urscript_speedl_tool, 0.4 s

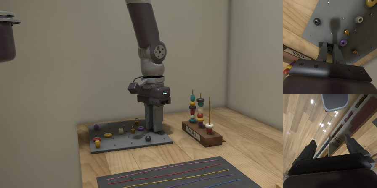R -231 70 127, 0 100 0, 49 0 87, 94. L 28 265 751, -1 100 -1, -65 0 76, 21. Base. Camera 291, -1 21 98, 100 4 0

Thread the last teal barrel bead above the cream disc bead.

speedl(in_tool([0.000, 0.000, 0.000, 0.00, 0.00, 0.00]), a=5) # right
rq_move(0) # right
speedl(in_tool([0.000, 0.000, 0.000, -0.01, 0.00, 0.00]), a=5) # left
rq_move(254) # left
set_base([0.000, 0.000, 0.000])
